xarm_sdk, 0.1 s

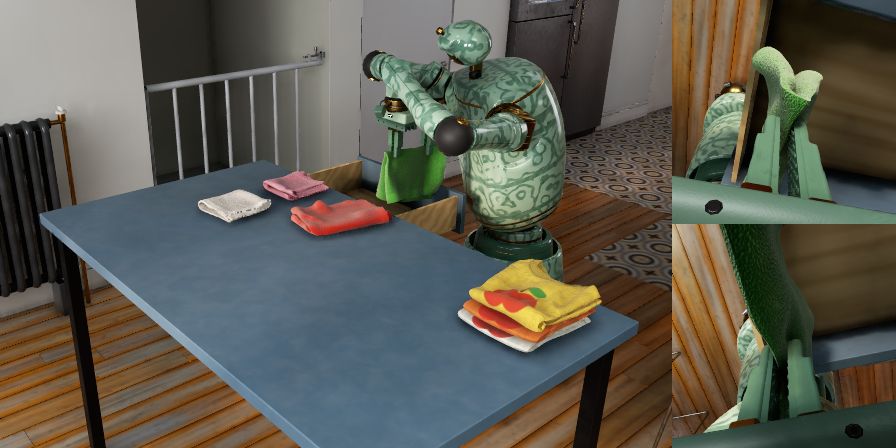R 347 110 905, 5 2 -100, 50 -87 1, 8. L 459 174 925, 1 0 -100, 50 -87 1, 8. Base. Camera 964 2068 1553, -16 -90 -40, -98 17 0
right.set_servo_cartesian([347.3, 109.6, 904.9, 179.6, -2.9, 29.8])
right.set_gripper_position(60)
left.set_servo_cartesian([459.1, 173.7, 925.4, 179.6, -0.3, 29.7])
left.set_gripper_position(62)
base.move(0.0, 0.0, 0.0)

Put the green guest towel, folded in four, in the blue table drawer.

right.set_servo_cartesian([353.4, 100.8, 891.5, 179.6, -2.8, 30.0])
right.set_gripper_position(0)
left.set_servo_cartesian([464.6, 165.4, 911.5, 179.7, -0.3, 29.9])
left.set_gripper_position(39)
base.move(0.1, -0.2, 0.0)
